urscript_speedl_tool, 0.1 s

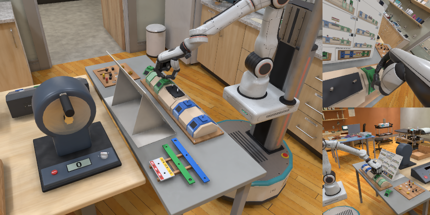R 35 738 1278, -7 100 1, -94 -7 33, 0, tips 25 56 154, 26 78 156, 9 64 89, -14 61 80, -31 60 72. Base. Camera 825, 1 59 81, 100 -2 0

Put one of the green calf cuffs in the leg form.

speedl(in_tool([-0.003, -0.002, 0.012, -0.03, -0.03, 0.04]), a=5)
rq_move(255)
set_thumb([0.000, 0.000, 0.000])
set_index([0.000, 0.000, 0.000])
set_middle([0.000, 0.000, 0.000])
set_ring([0.000, 0.000, 0.000])
set_little([0.000, 0.000, 0.000])
set_base([0.000, 0.000, 0.00])
